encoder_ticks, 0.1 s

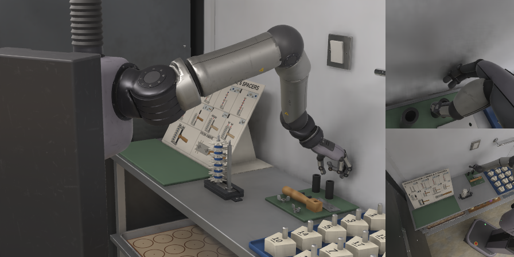R joints 124 46 13 92 63 48 -30, 546 -414 78, 36 4 -93, 11 -99 0, 36, tips 13 15 105, 20 63 105, 5 63 105, -8 33 56. Torso joints 780. Base. Camera -939 -747 593, 86 44 -26, 45 -89 0
3462,2567,2190,3094,2760,2590,1711,36,13,15,105,20,63,105,5,63,105,-8,33,56,780,0,0,2048

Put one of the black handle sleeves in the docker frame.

3467,2571,2186,3103,2753,2591,1717,36,12,15,104,20,63,105,5,63,105,-8,33,55,780,0,0,2048
